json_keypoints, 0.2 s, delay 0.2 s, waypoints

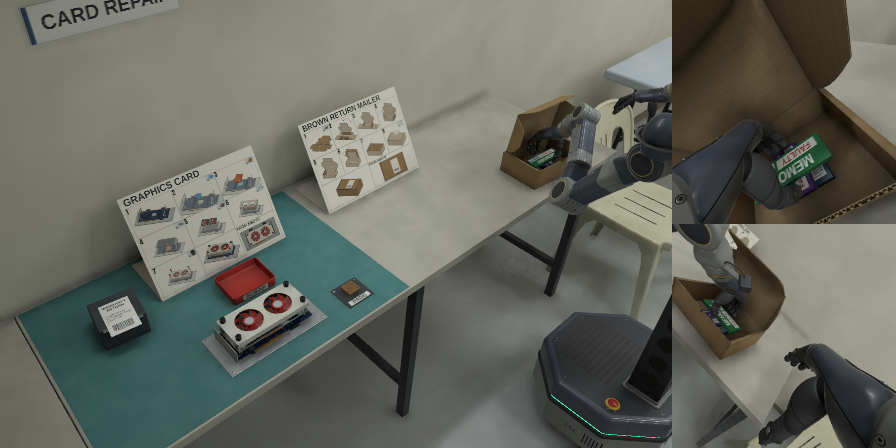R 367 -323 969, 22 6 -97, 94 26 23, 96, tips 15 -12 123, 21 106 124, 4 106 125, -13 106 122, -28 105 102. L 516 -70 857, 1 0 -100, -100 8 -1, 58, tips 15 -10 124, 21 -83 125, 4 -83 125, -13 -84 122, -28 -92 108. Base. Camera -362 1643 1988, 59 -50 -63, -65 -76 0
{"right": {"points": [341.0, -330.5, 1086.2, 312.7, -338.6, 956.2, 421.6, -308.2, 982.3], "thumb": [15.2, -12.2, 122.6], "index": [20.9, 105.8, 124.1], "middle": [4.1, 106.4, 125.5], "ring": [-12.6, 106.4, 121.8], "little": [-28.0, 104.6, 102.1]}, "left": {"points": [515.3, -70.4, 977.5, 477.1, -66.9, 857.2, 555.2, -73.2, 857.7], "thumb": [14.8, -9.7, 124.1], "index": [21.1, -82.9, 125.3], "middle": [4.1, -83.2, 125.2], "ring": [-12.6, -84.1, 121.8], "little": [-27.6, -92.4, 108.0]}, "base": [0.0, 0.0, 0.000]}

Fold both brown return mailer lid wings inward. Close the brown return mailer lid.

{"right": {"points": [342.1, -330.4, 1086.4, 312.7, -339.0, 956.7, 421.6, -307.8, 981.9], "thumb": [14.6, -11.6, 123.0], "index": [21.3, 104.8, 124.4], "middle": [4.1, 106.4, 125.1], "ring": [-12.3, 106.6, 122.0], "little": [-28.2, 104.3, 102.2]}, "left": {"points": [502.2, -66.2, 1021.8, 463.9, -62.8, 901.5, 542.7, -69.3, 902.2], "thumb": [14.9, -9.8, 124.1], "index": [21.1, -83.1, 125.3], "ring": [-12.5, -84.4, 121.8], "little": [-27.6, -87.9, 109.4]}, "base": [0.1, 0.0, 0.000]}
